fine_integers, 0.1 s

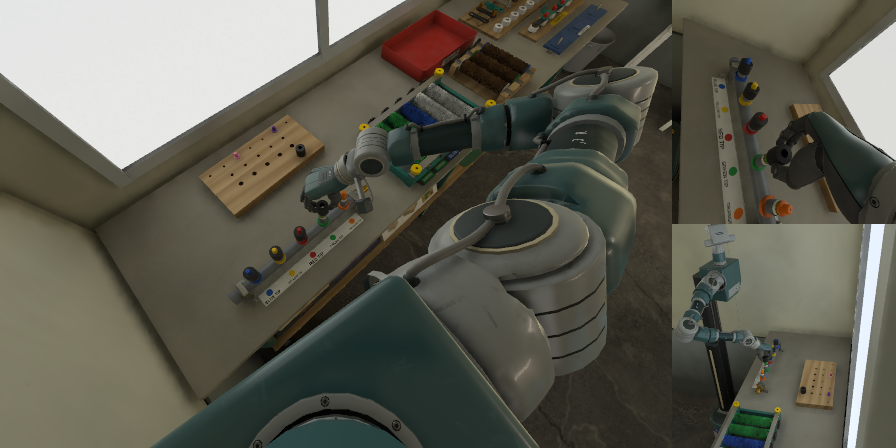R 383 -189 149, 2 0 -100, 55 83 1, 25, tips 15 26 124, 24 66 125, 6 66 125, -10 42 56, -22 42 51. Base. Head -34 66. Camera 101 -39 753, 34 -23 -91, -57 -82 0
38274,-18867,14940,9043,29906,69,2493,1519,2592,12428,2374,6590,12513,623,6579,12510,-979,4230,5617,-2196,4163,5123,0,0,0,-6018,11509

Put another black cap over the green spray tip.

38445,-18789,13788,9043,29908,74,1023,1643,3992,12018,2275,5955,12357,595,5948,12315,-986,4247,5588,-2133,4079,5199,-2,-7,1,-6018,11509
